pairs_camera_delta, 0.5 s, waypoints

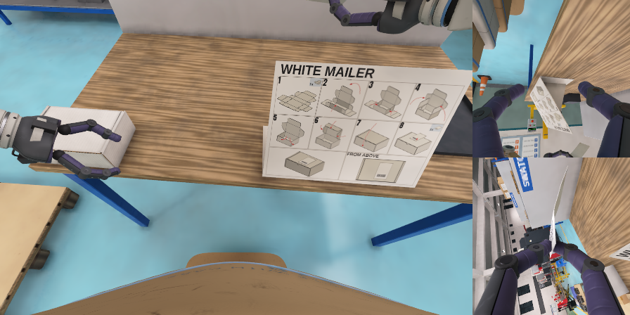R 176 -289 366, -55 -55 63, -7 78 62, 0, tips 0 -5 145, 0 6 146. L -263 -9 449, 68 23 70, -26 -82 52, 70, tips 0 43 145, 0 -43 145. Base. Head 0 57. Camera 538, 0 -54 -84

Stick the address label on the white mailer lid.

R: position x=+1 y=+0 z=+0 rotation rx=+0.3 ry=+0.0 rz=-0.2 thumb thumb_x=+0 thumb_y=+14 thumb_z=-8 index index_x=+0 index_y=-21 index_z=-13 | L: position x=+1 y=+0 z=+0 rotation rx=-0.1 ry=+0.1 rz=+0.2 grip=-1 thumb thumb_x=+0 thumb_y=+0 thumb_z=+0 index index_x=+0 index_y=+1 index_z=+0 | base forward=-19 left=+153 turn_left=-1.8 | head pan=+0.4 tilt=-0.2
